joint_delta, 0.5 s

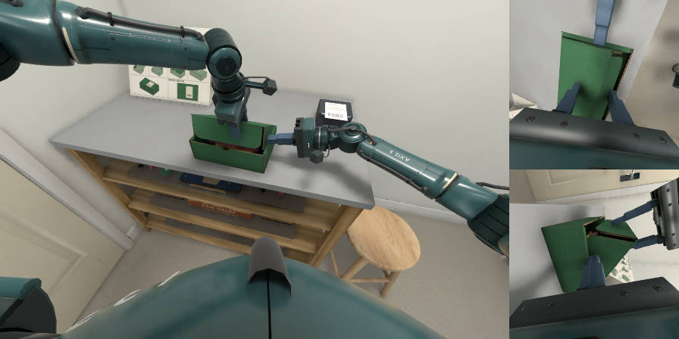R joints 58 38 -67 85 -49 36 11, 553 -24 90, 24 94 -25, -9 27 96, 0. L joints 114 23 -114 91 96 -64 -36, 548 66 135, 34 -8 -94, -91 22 -35, 51. Torso joints 307. Base. Head 3 47. Camera 108 4 435, 68 4 -73, 5 -100 0

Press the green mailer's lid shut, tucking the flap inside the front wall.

R500500497498498502500500 L503527463600354573631497 B500500500
